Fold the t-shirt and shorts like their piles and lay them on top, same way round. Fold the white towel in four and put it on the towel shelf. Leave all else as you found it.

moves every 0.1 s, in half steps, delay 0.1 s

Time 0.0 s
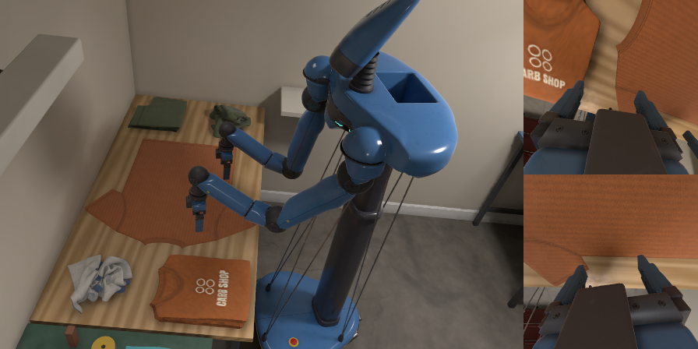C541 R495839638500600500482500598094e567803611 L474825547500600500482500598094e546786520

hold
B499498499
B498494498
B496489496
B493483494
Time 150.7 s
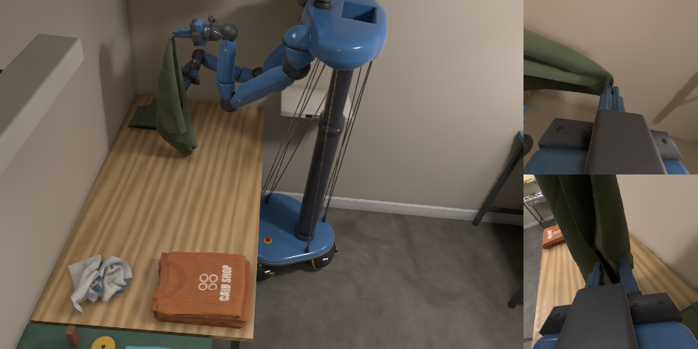C541 R433782710465538414408500538031e530782762 L434700690403518517482402498003e496769678

hold
hold
hold
R500500500500498500490
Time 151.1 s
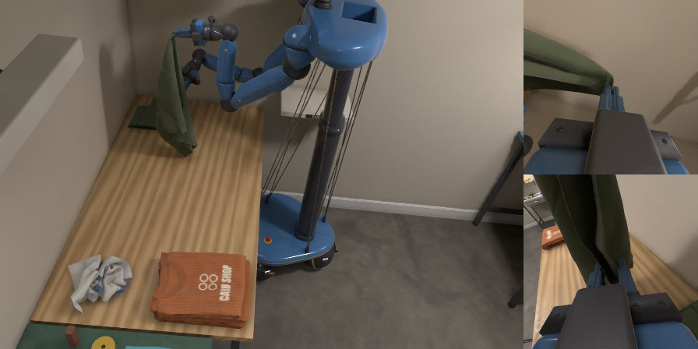C541 R433782710465538414408500538027e531782762 L434700690403518517482402498003e496769678

R500500500500498500490
R500498500500500500496
hold
R503498499
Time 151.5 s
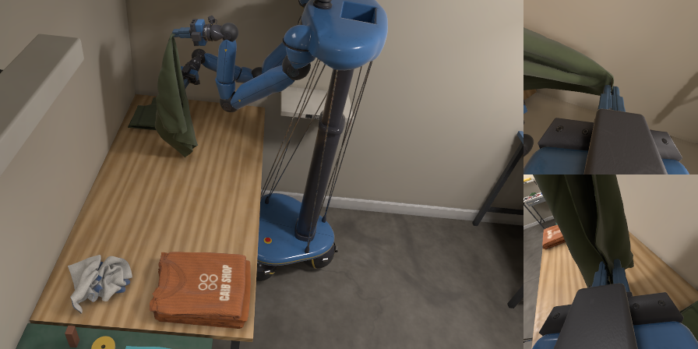C541 R433782710465538414407500538013e530782762 L434700690403518517482402498003e496769678

hold
hold
R500500500500500500496
hold
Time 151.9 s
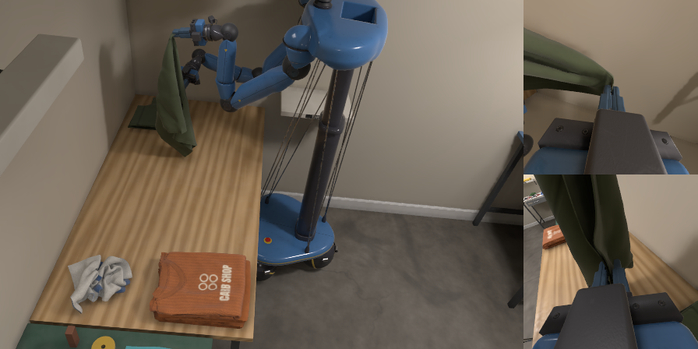C541 R433782710465538414407500538008e530782762 L434700690403518517482402498003e496769678

R502498501499500502497
hold
hold
hold
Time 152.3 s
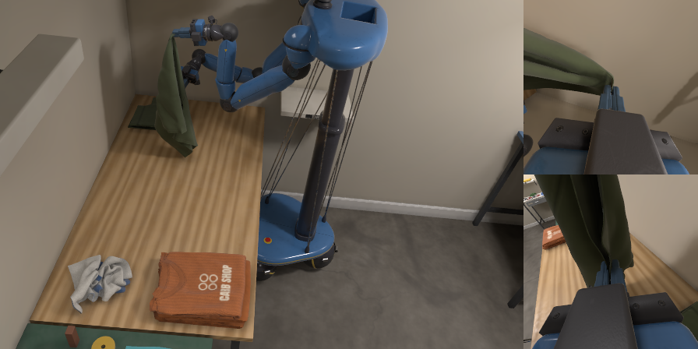C541 R433782710465537414407500538007e531782762 L434700690403518517482402498003e496769678

hold
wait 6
B499501500
B494504502
B487508505
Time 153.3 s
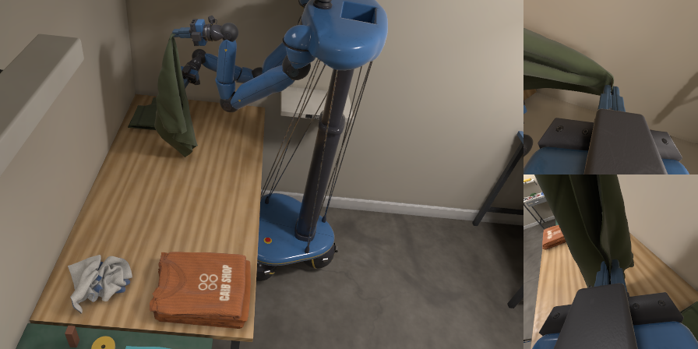C541 R433782710465537414407500538007e531782761 L434700690403518517482402498003e497769677

B480513507
B474517509
B468520511
R506496494 B463523513
